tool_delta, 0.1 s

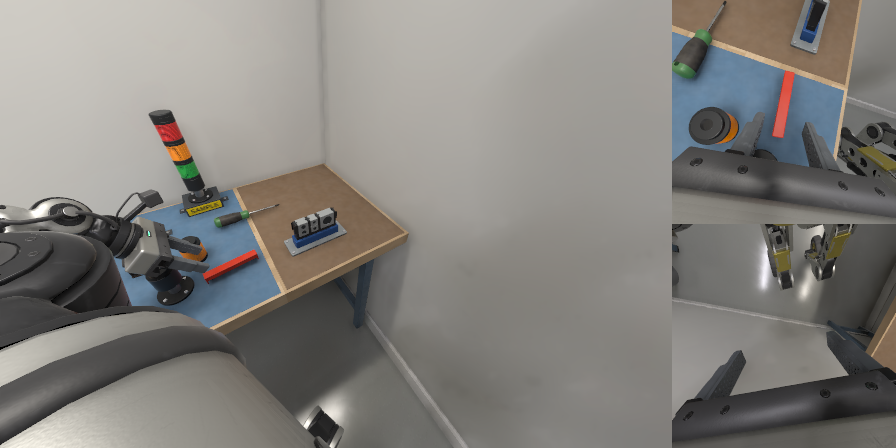R 239 141 -12, 0 100 0, -82 0 57, 110. L -301 382 314, 48 80 35, 60 0 -80, 52. Base. Head 35 42. Camera 467, 0 67 74, 100 0 0

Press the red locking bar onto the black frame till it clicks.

R500500500 L502500502500500500500 B500500500
